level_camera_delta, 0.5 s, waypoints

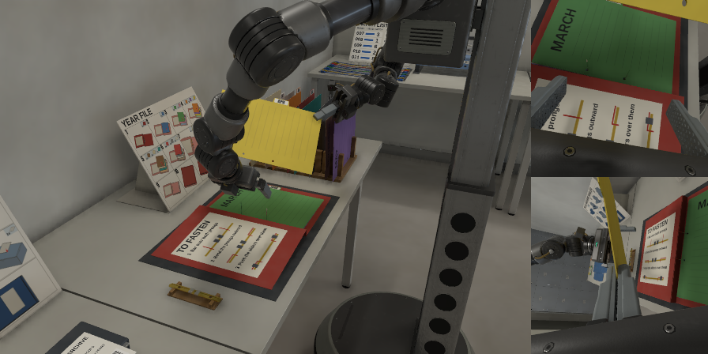R 154 419 1279, -79 25 -56, -13 83 55, 0. L -44 545 1068, 28 71 65, 92 0 -40, 110. Base. Camera 690, 0 43 90, 100 -1 0

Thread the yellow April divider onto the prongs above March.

R513614484472525489500 L500500500 B500500500
